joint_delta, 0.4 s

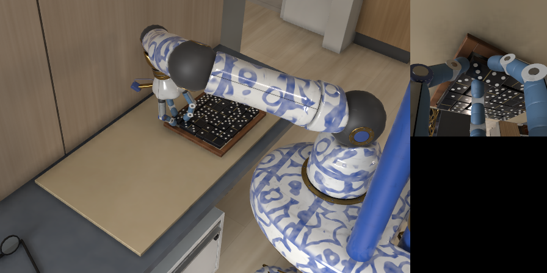R joints -36 73 -62 87 54 68 54, 541 -43 40, -19 -14 -97, 2 -99 14, 27, tips 0 -22 146, 20 10 146, -19 10 147. Torso joints 527. Base. Camera -147 835 995, 41 -61 -68, -80 -60 5

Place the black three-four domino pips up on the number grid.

R500497499500497502500508t500494500i505503500m495503500
